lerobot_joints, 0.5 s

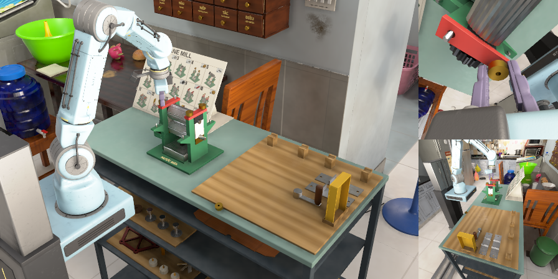R joints 22 15 32 116 -27 60 39, 467 30 215, 1 0 -100, -64 -76 0, 25. Torso joints 543. Base. Camera -562 -1096 955, 64 57 -52, 65 -76 -3
{"j1.pos": 22.5, "j2.pos": 15.3, "j3.pos": 31.8, "j4.pos": 115.5, "j5.pos": -26.6, "j6.pos": 60.3, "j7.pos": 38.8, "grip.pos": 34, "t1.pos": 543.3, "forward.pos": 0.0, "left.pos": 0.0, "turn_left.pos": 0.0}

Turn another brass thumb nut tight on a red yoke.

{"j1.pos": 15.5, "j2.pos": 14.7, "j3.pos": 21.2, "j4.pos": 115.0, "j5.pos": -22.6, "j6.pos": 60.3, "j7.pos": 95.3, "grip.pos": 0, "t1.pos": 543.4, "forward.pos": 0.0, "left.pos": 0.2, "turn_left.pos": 0.0}
